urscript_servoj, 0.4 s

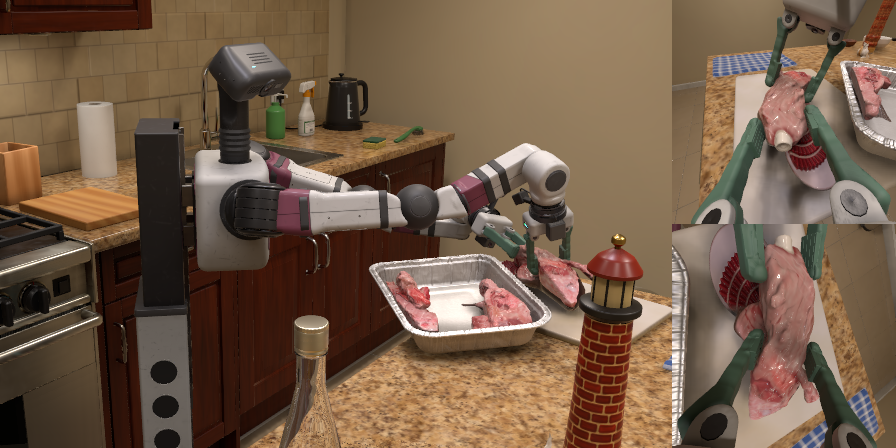R joints 84 23 33 36 -101 98, 661 -228 78, 24 28 -93, 97 -2 25, 50. L joints 72 -2 20 -95 54 -67, 643 -140 71, 31 -92 -25, -89 -37 27, 50. Torso joints 654. Camera -26 -1603 590, 17 94 -29, 98 -18 2
servoj([1.4619, 0.4007, 0.5805, 0.6220, -1.7679, 1.7060]) # right
rq_move(127) # right
servoj([1.2539, -0.0350, 0.3409, -1.6617, 0.9424, -1.1758]) # left
rq_move(127) # left
set_torso([0.654])

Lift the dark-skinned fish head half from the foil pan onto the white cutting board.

servoj([1.4880, 0.3956, 0.4771, 0.5682, -1.7162, 1.6435]) # right
rq_move(142) # right
servoj([1.2620, -0.0659, 0.2897, -1.6224, 0.8908, -1.2309]) # left
rq_move(144) # left
